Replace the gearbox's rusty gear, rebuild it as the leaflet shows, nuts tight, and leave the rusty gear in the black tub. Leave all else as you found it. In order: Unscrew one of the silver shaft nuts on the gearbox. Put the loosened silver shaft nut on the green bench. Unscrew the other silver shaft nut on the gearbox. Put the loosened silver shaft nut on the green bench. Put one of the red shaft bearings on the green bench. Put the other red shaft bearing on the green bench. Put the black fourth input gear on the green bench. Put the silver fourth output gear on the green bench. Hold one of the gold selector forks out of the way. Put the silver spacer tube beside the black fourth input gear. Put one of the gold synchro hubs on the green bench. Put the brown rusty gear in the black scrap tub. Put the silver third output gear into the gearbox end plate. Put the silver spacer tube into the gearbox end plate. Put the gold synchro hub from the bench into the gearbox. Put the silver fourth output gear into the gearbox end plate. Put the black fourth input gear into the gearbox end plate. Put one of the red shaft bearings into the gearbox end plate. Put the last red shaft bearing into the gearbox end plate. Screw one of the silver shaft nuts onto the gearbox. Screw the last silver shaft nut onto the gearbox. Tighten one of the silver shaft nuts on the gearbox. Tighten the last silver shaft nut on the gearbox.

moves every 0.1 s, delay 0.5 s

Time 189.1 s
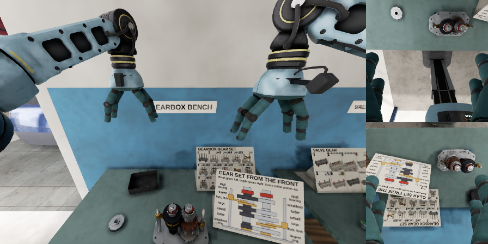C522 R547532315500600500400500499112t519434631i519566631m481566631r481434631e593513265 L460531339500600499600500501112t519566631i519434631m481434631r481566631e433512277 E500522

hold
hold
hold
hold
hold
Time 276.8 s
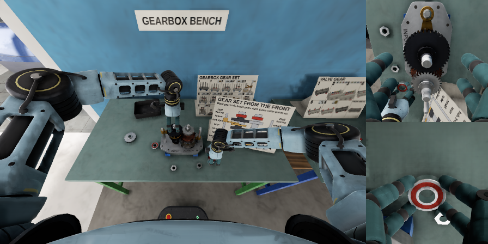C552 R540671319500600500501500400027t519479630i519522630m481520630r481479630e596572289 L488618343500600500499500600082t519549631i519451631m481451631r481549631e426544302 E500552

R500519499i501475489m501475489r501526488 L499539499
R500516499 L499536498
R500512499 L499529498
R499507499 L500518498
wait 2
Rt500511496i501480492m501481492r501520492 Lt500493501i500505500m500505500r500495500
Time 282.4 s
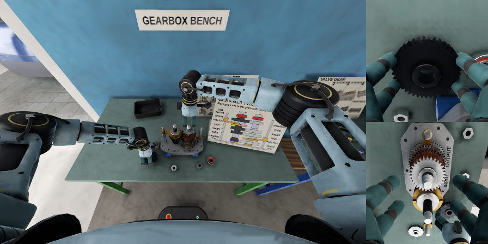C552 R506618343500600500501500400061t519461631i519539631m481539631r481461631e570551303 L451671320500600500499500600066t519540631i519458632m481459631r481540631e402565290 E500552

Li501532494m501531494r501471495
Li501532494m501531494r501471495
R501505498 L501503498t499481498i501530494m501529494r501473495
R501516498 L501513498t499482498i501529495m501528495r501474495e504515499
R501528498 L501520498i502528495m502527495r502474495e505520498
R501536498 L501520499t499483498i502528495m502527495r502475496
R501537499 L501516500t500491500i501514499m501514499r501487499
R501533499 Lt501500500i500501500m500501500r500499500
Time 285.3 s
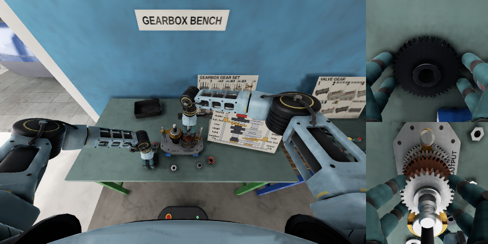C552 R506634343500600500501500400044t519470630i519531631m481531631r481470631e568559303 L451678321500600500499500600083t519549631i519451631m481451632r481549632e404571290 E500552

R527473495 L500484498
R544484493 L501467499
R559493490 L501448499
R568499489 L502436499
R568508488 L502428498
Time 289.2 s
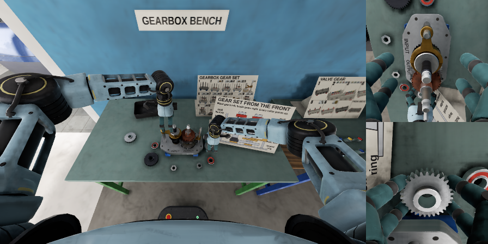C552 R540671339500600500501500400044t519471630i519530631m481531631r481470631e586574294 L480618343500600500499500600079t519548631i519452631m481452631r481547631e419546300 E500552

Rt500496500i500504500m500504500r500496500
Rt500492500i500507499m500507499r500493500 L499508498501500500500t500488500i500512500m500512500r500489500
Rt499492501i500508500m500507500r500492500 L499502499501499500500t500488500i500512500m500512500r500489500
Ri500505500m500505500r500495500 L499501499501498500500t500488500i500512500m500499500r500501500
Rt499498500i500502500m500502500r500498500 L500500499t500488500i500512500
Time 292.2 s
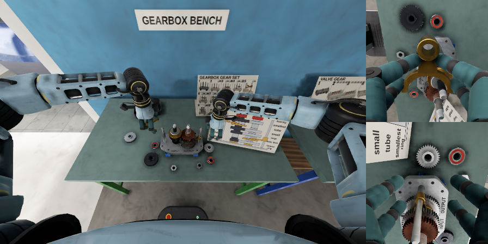C552 R537632340500600501501501400054t519465631i519535631m481535631r481465631e595555294 L460610332500600501499499600015t519516628i519486628m481463631r481538631e398541288 E500552

R475500502 L478493485
L491496492
R498500500
Ri500501500m500501500r500499500
hold
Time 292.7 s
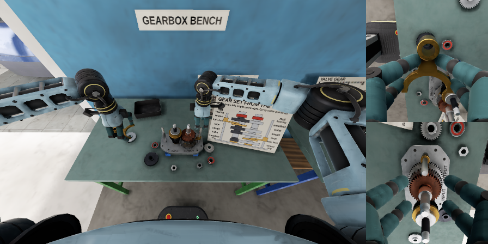C552 R517618343500600499501499400041t519471630i519528630m481528631r481472630e580551301 L437604319501600501499499600015t519516628i519485628m481463631r481538631e380543267 E500552

hold
R501514499
R501529499
R502544499
R502550498
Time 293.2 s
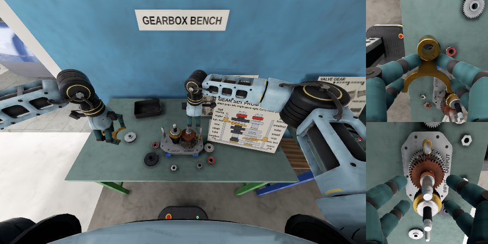C552 R511618344500600500501500400046t519469631i519531631m481531631r481469631e574551303 L431602315500600500499500600015t519516628i519485628m481463631r481538631e377544261 E500552

R502546498501501500500 L501499499
R501537498501502500500t500506500i500494500m500494500r500506500
R500523498t500512500i500488500m500488500r500512500
R501512498t500512500i500488500m500488500r500512500 Lt500498499
R501504499500499501500t500511500i500488500m500488500r500512500
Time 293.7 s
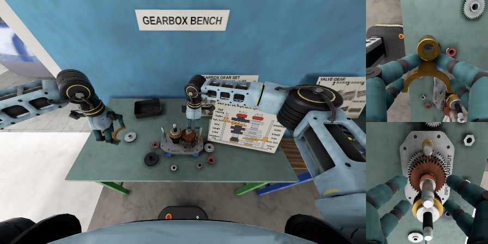C552 R510624344500600499501499400046t519469631i519531631m481531631r481469631e574554303 L431602315500600500499500600015t519516628i519485628m481463631r481538631e378544261 E500552

Rt500503499i500495499m500495499r500505499
R502500499500498500500t500504498i500492497m500490497r500509497
Rt500506496i500489494m500484493r500515493
Ri500489495r500515494
R501500499i500493497
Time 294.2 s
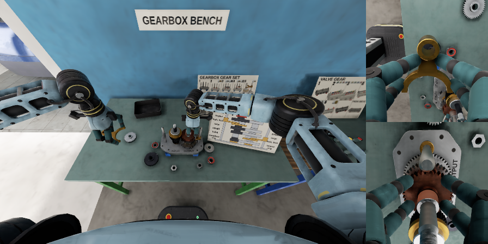C552 R510638344500600500499500400028t519478631i519522631m481523631r481478631e571561303 L431602315500600500499500600015t519516628i519485628m481463631r481538631e377544261 E500552

hold
hold
hold
hold
hold
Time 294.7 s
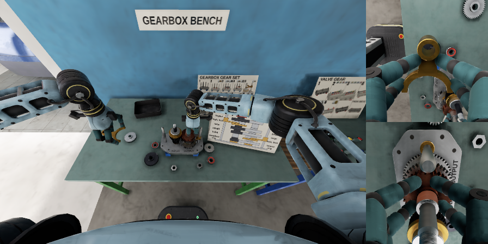C552 R510638344500600500501500400006t519487628i519509627m481520631r481480631e572561303 L431602315500600500499500600015t519517628i519486628m481463631r481538631e378544261 E500552

R502486499
R502472499
R502458499e506478501
R502451499e506474502 Le501497502
R501448498
R499449497
R492459490
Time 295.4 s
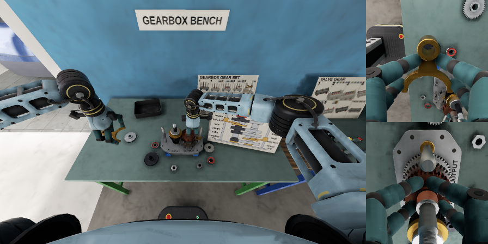C552 R510637344500600500501500400002t519489627i519506626m481521631r481480631e571561303 L431602315500600500499500600015t519517628i519486628m481463631r481538631e378544261 E500552

R483472480m500485495
R470488467
R460502457
R456519453
R457533453
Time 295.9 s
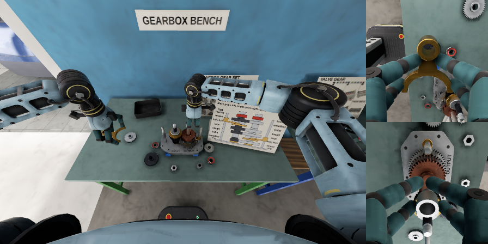C552 R510619344500600500501500400002t519489627i519506626m481520631r481480631e574552303 L431602315500600500499500600015t519517628i519486628m481463631r481538631e377544261 E500552

R462546457 Lt500498500
R466554461
R468559463
R469561465
R469561465
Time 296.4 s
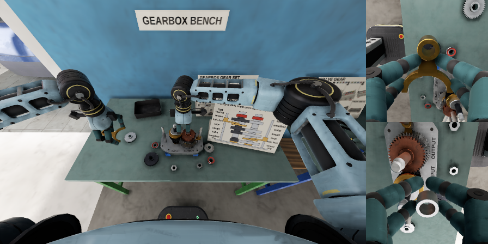C552 R498618331501600500501500400002t519489627i519506626m481520631r481480631e569549304 L431602315500600500499500600015t519517628i519486628m481463631r481538631e378544261 E500552

R469562466
R472563468
R475564472
R482559479
R489550486
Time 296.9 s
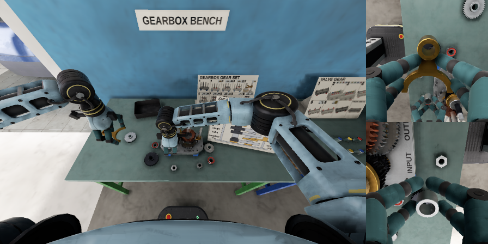C552 R484639316501600499501499400002t519489627i519506626m481520631r481480631e557560304 L431602315500600500499500600015t519517629i519486628m481463631r481538631e378544261 E500552

R495533492
R499518496
hold
R502502499
hold
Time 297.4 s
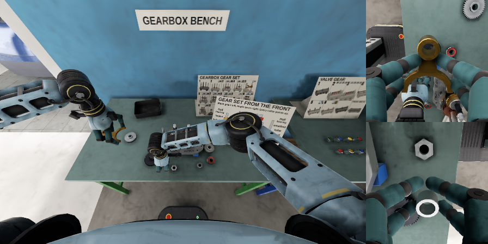C552 R474663306501600499501499400002t519489627i519506626m481520631r481480631e544574299 L431602315500600500499500600015t519517629i519486628m481463631r481538631e378544261 E500552

hold
hold
hold
hold
R502499499
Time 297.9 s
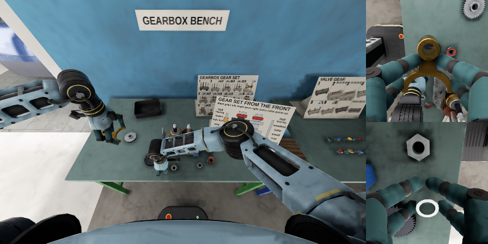C552 R473669305500600500501500400002t519489627i519506626m481520631r481480631e540579296 L431602315500600500499500600015t519517629i519486628m481463631r481538631e378544261 E500552

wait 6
R501510499
R501520499
R501524499
R501521499i500501501
Rt500495502i500506502m500491497r500508497 Li500505498
Rt500487503i500516504m500502499r500497499
Rt500482503i500523504m500510500r500490500
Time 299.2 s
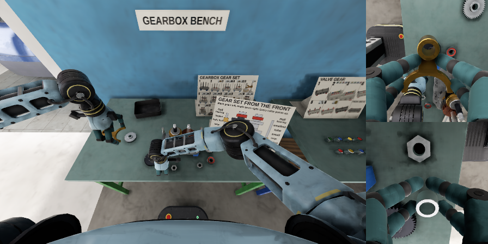C552 R473670305500600500501500400002t519489627i519506626m481520631r481480631e541579296 L431602315500600500499500600015t519517629i519486628m481463631r481538631e378544261 E500552

R502500499t500485502i500520503m500511500r500489500
Ri500513502m500510501r500490501
Rm500505501r500495501
hold
hold
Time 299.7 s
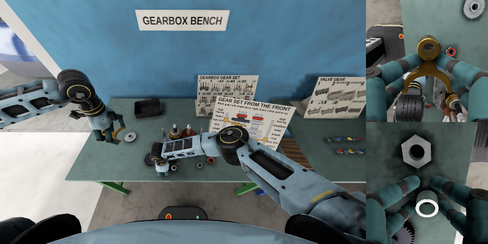C552 R473677305500600500501500400011t519484629i519511628m481521630r481479631e539583293 L431602315500600500499500600015t519517629i519486628m481463631r481538631e378544261 E500552

hold
R501484499m500499500
R502468500t500497500i500503500m500502500r500498500
R505449504
R509438507t500497500i500503500
R514431513e526460520
R518429517r500499500e527457518
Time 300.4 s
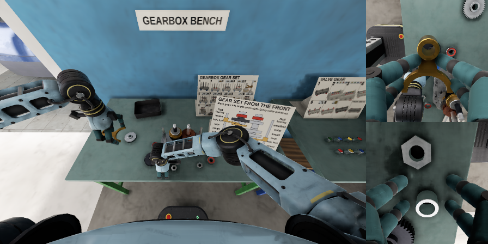C552 R474677305500600500501500400045t519469631i519531631m481532631r481468631e539583293 L431602315500600500499500600015t519517629i519486628m481463631r481538631e378544261 E500552

R521429520
R522429522
R522429522
R522430524
R521435531
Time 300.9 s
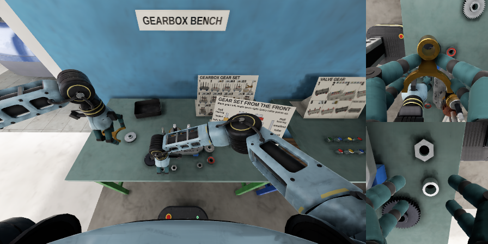C552 R475663306500600500501500400050t519467631i519533631m481533631r481467631e545573300 L431602316500600500499500600015t519517629i519486628m481463631r481538631e378544261 E500552

R519442540 Lt500497499
R515457553
R510473561
R506488559
R504496551
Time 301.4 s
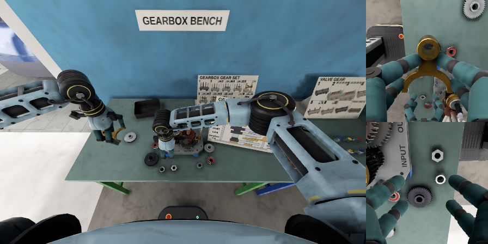C552 R483633315500600500501500400051t519466631i519534631m481533631r481466631e556558304 L431603315500600500499500600015t519517629i519486628m481463631r481538631e378544261 E500552

R502500534
hold
hold
hold
hold
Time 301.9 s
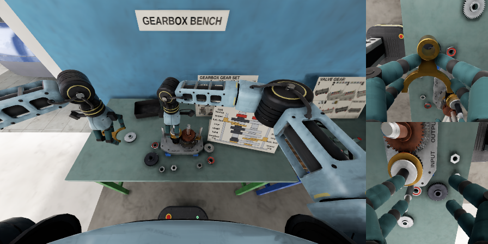C552 R488618335500600499501499400051t519466631i519534631m481533631r481466631e557552305 L431602315500600500499500600015t519516629i519485628m481463631r481538631e377544261 E500552

hold
R501513499
R501527499
R501542499
R501548499
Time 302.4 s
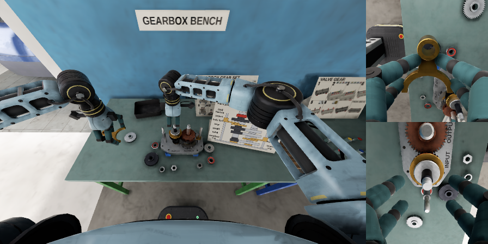C552 R488618343500600499501499400051t519466631i519534631m481533631r481466631e553553304 L431602315500600500499500600015t519516629i519485628m481463631r481538631e378544261 E500552

R501544498
R501536498
R502523498
hold
hold
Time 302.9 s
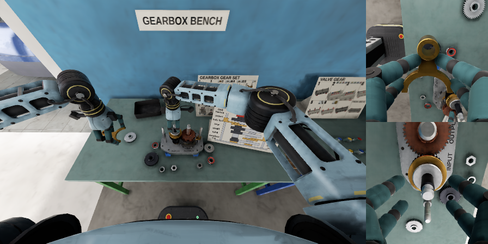C552 R488626344500600499501499400051t519466631i519534631m481533631r481466631e552556304 L431602315500600500499500600015t519516629i519485628m481463631r481538631e378544261 E500552

Rt500506500i500494500m500494500r500506500
Rt500501500i500497500m500497500r500503500
Rt500507499i500489498m500489498r500511498
Rt500505500i500495500m500495500r500505500
Ri500499500m500499500r500501500
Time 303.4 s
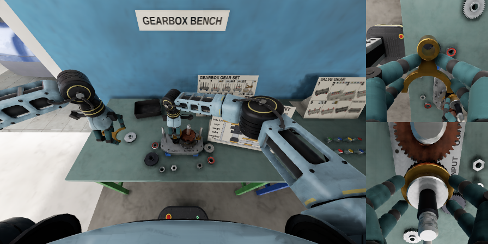C552 R488638344500600500501500400051t519466631i519534631m481533631r481466631e550562303 L431602315500600500499500600015t519516629i519485628m481463631r481538631e378544261 E500552

Rt500502500i500495499m500495499r500505499
Rt500503499i500492498m500491498r500509498
hold
Rt500505499i500491498m500491498r500510498
Rt500506499i500491498m500491498
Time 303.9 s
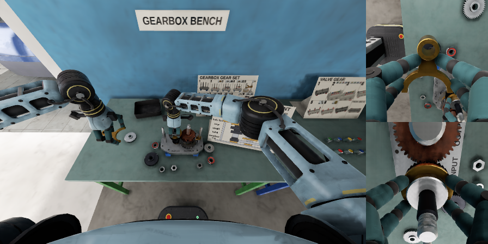C552 R488638344500600500501500400040t519472631i519529631m481529631r481471631e550562303 L431602315500600500499500600015t519516629i519485628m481463631r481538631e378544261 E500552

Ri500489498m500490498r500509498
Rt500507499i500488498m500488498r500511498
Rt500507498i500487497m500487497r500512497
R501498499t500508498i500486496m500486497r500513497
R501487499t500509498i500485496m500485496r500515496
R501474499i500483495m500484495r500516495
R501460499t499510498i500482495m500483495r500517495
R501452499t499511497i500480494m500481494r500518495
R501448499i500479493m500480493r500519494
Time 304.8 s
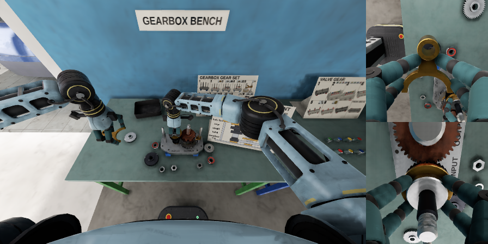C552 R488638344500600500501500400034t519475630i519525631m481525631r481475631e550562303 L431602315500600500499500600015t519516629i519485628m481463631r481538631e378544261 E500552

R502449497t500512496i500478492m500479493r500520493
R504455490t500513496i500477492m500478492r500522492
R508466480
R514480465
R520494452
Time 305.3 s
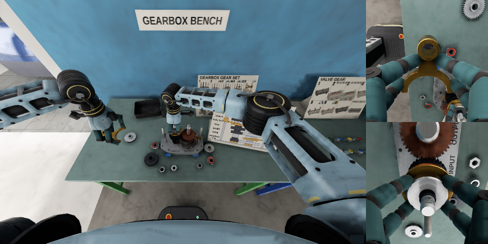C552 R488629343500600500501500400032t519476630i519525631m481525631r481476631e552558304 L431602315500600500499500600015t519516629i519485628m481463631r481538631e378544261 E500552

R522512445
R523528444
R520544451
R516554457
R514561463
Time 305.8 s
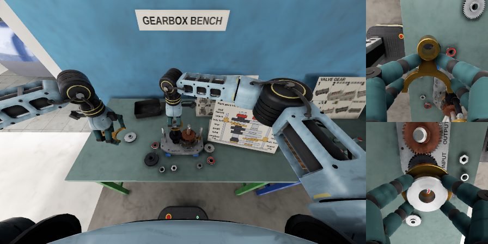C552 R489615341500600500501500400032t520476630i519524631m481524631r481476631e558550304 L431603315500600500499500600015t519516629i519485628m481463631r481538631e378544260 E500552

R513563466e505526497
R513564468
R513564469
R512565471
R510565475
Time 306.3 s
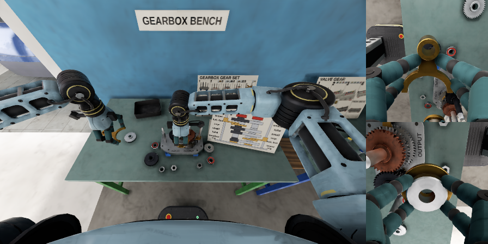C552 R497623323500600501501501400031t520476630i519524631m481524631r481476631e570554304 L431602315500600500499500600015t519516629i519485628m481463631r481538631e377544261 E500552

R507558481
R505548487t498513496i501477491m501478492r501522492
R503530493
R502515497
hold
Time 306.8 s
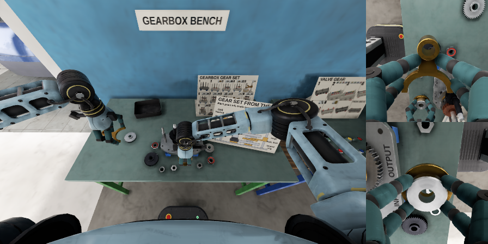C552 R502650310500600500501500400031t520476630i519524631m481524630r481476631e572565302 L431602315500600500499500600015t519516629i519485628m481463631r481538631e377544261 E500552

hold
R501499499
Rt499513496i501477491m501478492r501522492
Ri501477491m501478492r501522492
Ri501477491m501478492r501522492
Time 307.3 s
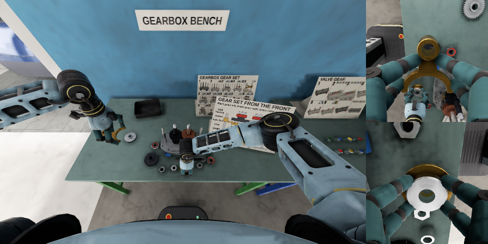C552 R504668305500600500501500400031t519476630i519524631m481524631r481476631e569574300 L431602315500600500499500600015t519516629i519485628m481463631r481538631e378544261 E500552

R501504499i501478491m501478492r501522492
R501514499i501477491m501478492r501522492
R501521499i501478491m501478492r501522492
R501522499i501478491m501478492r501522492
R501517499t499507498i501488497m501489497r501512497 Li500504499
Rt499500500i500500501m500501500r500501500
Rt500498500i500502500m500502500r500498500
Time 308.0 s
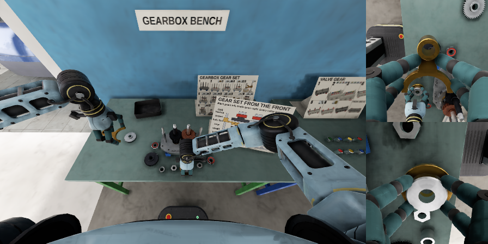C552 R504669305500600500501500400031t519476630i519524631m481524631r481476631e569575299 L431602315500600500499500600015t519516629i519485628m481463631r481538631e378544261 E500552

Rt500496500i500504500m500504500r500496500 Li500505498m500523495
Rt500492500i500508499m500508500r500491500
Rt500491500i500509500m500509500r500491500
Ri500507500m500507500r500491500
Rt499497500i500503500m500503500r500496500
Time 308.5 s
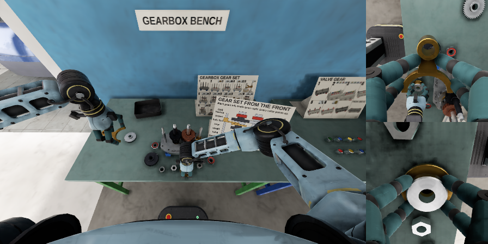C552 R504676305500600500501500400034t519475630i519525631m481525631r481475631e567579298 L431602315500600500499500600015t519516629i519485628m481463631r481538631e378544261 E500552

Rr500499500
Rr500501500
hold
hold
R501485499r500501500
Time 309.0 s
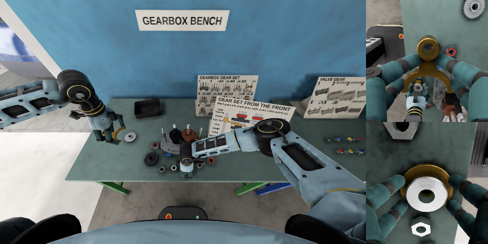C552 R504677305500600500501500400052t519466630i519534631m481534631r481465631e567579298 L431602315500600500499500600015t519516629i519485628m481463631r481538631e378544261 E500552

R501469500t500494500i500506500m500506500r500494500e508480507
R501451503t500489500i500512500m500512500r500489500
R502439508
R503432513
R505430518
R505429521t500499501
R505429522
R505428523
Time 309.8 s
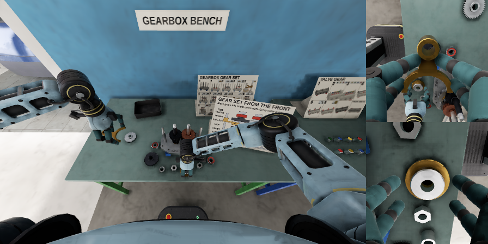C552 R504667306500600500501500400066t518458631i519541631m481541631r481459631e569575300 L431602315500600500499500600015t519516629i519485628m481463631r481538631e378544261 E500552

R505430524
R505435532
R504443541e498474501
R503459554e489482503
R502475561
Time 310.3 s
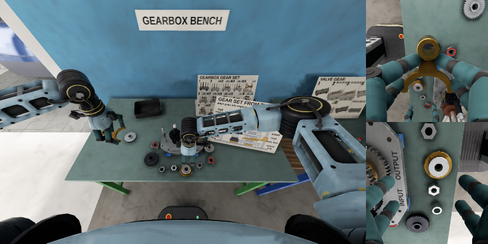C552 R505641313500600500501500400076t518454631i519546631m481546631r481454631e576561302 L431602315500600500499500600015t519516629i519485628m481463631r481538631e377544261 E500552

R502489558
R502496549
R502500532
R502500517
hold
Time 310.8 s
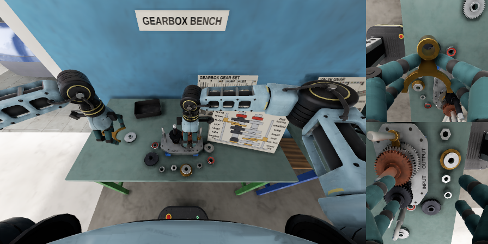C552 R506619328500600500501500400076t518454631i519546631m481546631r481454631e577550302 L431602316500600500499500600015t519516629i519485628m481463631r481538631e377544261 E500552

hold
R501500499
hold
hold
hold
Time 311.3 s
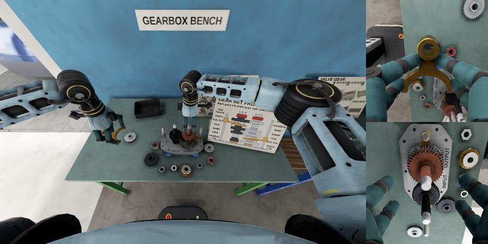C552 R506618343500600499501499400076t518454631i519546631m481546631r481454631e571550303 L431602315500600500499500600015t519516629i519485628m481463631r481538631e378544260 E500552

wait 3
R501513499
R500526499
R500541498
R501548499
R502551498
R502550498
